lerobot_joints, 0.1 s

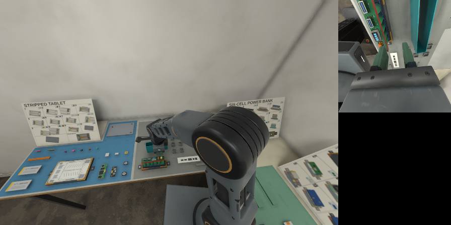R joints -43 15 122 0 43 120, 331 252 946, 0 0 -100, 98 22 0, 36. Torso joints 498. Base. Camera 22 173 1530, 72 6 -69, 8 -100 0
{"j1.pos": -42.9, "j2.pos": 14.7, "j3.pos": 122.4, "j4.pos": -0.1, "j5.pos": 42.9, "j6.pos": 120.2, "grip.pos": 39, "t1.pos": 497.8, "forward.pos": 0.0, "left.pos": 0.0, "turn_left.pos": 0.0}

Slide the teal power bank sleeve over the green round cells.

{"j1.pos": -42.5, "j2.pos": 22.2, "j3.pos": 112.3, "j4.pos": -0.1, "j5.pos": 45.4, "j6.pos": 117.8, "grip.pos": 44, "t1.pos": 497.8, "forward.pos": 0.0, "left.pos": 0.1, "turn_left.pos": 0.0}
